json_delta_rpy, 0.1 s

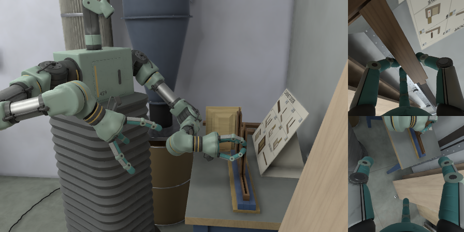R 456 -220 260, 30 63 -71, 94 -30 13, 142, tips 0 -82 147, 71 41 147, -71 41 147. L 629 146 169, 84 55 -3, -55 84 -1, 31, tips 0 32 147, 11 -16 142, -12 -16 142. Base. Camera 1016 -778 600, -58 76 -31, 80 60 -2

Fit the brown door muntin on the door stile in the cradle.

{"left": {"position": {"x": -0.4, "y": -0.3, "z": -2.2}, "grip": 0.11}}
